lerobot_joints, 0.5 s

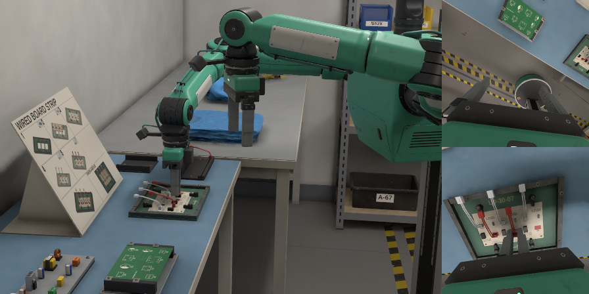R joints 92 16 -105 79 95 -76 81, 651 -31 33, 0 1 -100, -32 -95 0, 10. L joints 124 58 -110 94 -72 98 -146, 582 388 290, 0 0 -100, 0 -100 0, 110. Torso joints 563. Base. Camera 907 1763 653, -20 -94 -27, -98 20 1
{"right_j1.pos": 91.9, "right_j2.pos": 15.9, "right_j3.pos": -105.1, "right_j4.pos": 78.6, "right_j5.pos": 94.9, "right_j6.pos": -75.8, "right_j7.pos": 80.6, "right_grip.pos": 9, "left_j1.pos": 124.1, "left_j2.pos": 57.6, "left_j3.pos": -110.4, "left_j4.pos": 94.1, "left_j5.pos": -71.8, "left_j6.pos": 97.5, "left_j7.pos": -145.5, "left_grip.pos": 100, "t1.pos": 562.7, "forward.pos": 0.0, "left.pos": 0.0, "turn_left.pos": 0.0}

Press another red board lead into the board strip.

{"right_j1.pos": 91.1, "right_j2.pos": 15.8, "right_j3.pos": -105.3, "right_j4.pos": 78.5, "right_j5.pos": 94.1, "right_j6.pos": -75.1, "right_j7.pos": 80.8, "right_grip.pos": 0, "left_j1.pos": 124.1, "left_j2.pos": 57.6, "left_j3.pos": -110.4, "left_j4.pos": 94.1, "left_j5.pos": -71.8, "left_j6.pos": 97.5, "left_j7.pos": -145.5, "left_grip.pos": 100, "t1.pos": 562.7, "forward.pos": 0.0, "left.pos": 0.0, "turn_left.pos": 0.0}
